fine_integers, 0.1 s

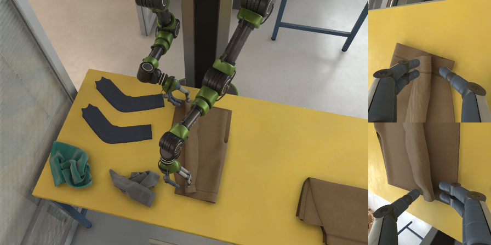R 327 -84 847, 24 51 -83, 1 -85 -53, 36, tips 0 -27 145, 12 26 146, -12 26 146. L 752 -41 847, 41 49 -77, 12 -87 -49, 36, tips 0 27 145, 12 -26 146, -12 -26 146. Base. Camera 1232 66 2328, -47 -8 -88, -10 99 -3
32656,-8383,84676,-25704,817,-3126,3612,0,-2719,14549,1151,2574,14616,-1151,2630,14644,75153,-4143,84667,-25515,-55,-5868,3589,0,2683,14528,1151,-2619,14649,-1152,-2612,14642,0,0,0

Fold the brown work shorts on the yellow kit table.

33672,-7764,85182,-26694,887,-3163,3634,0,-2728,14586,1152,2587,14609,-1151,2637,14638,73824,-3541,85078,-26598,70,-5409,3558,0,2701,14572,1152,-2607,14655,-1151,-2626,14641,-4,13,-1
